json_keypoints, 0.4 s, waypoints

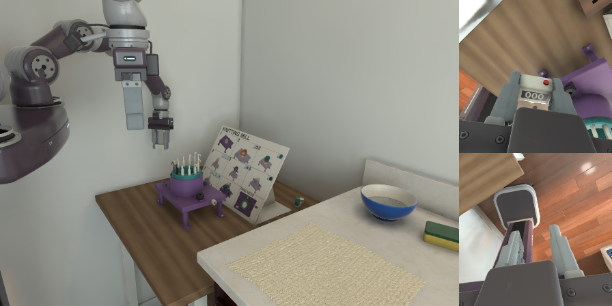R 330 -232 475, -1 0 -100, 1 -100 0, 36. L 406 493 200, -7 -14 -99, 89 -45 0, 39. Base. Camera 345 -807 599, 26 91 -32, 96 -27 1
{"right": {"points": [331.0, -232.4, 594.9, 330.2, -203.8, 475.0, 330.5, -260.2, 474.8]}, "left": {"points": [414.6, 510.5, 317.9, 431.8, 479.8, 199.5, 379.4, 506.5, 199.6]}, "base": [0.0, 0.0, 0.000]}

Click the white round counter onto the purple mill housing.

{"right": {"points": [330.4, -232.8, 595.6, 329.7, -204.2, 475.7, 330.1, -260.6, 475.5]}, "left": {"points": [388.1, 447.2, 302.4, 423.6, 444.9, 185.2, 385.7, 475.6, 183.3]}, "base": [-0.1, 0.1, 0.000]}
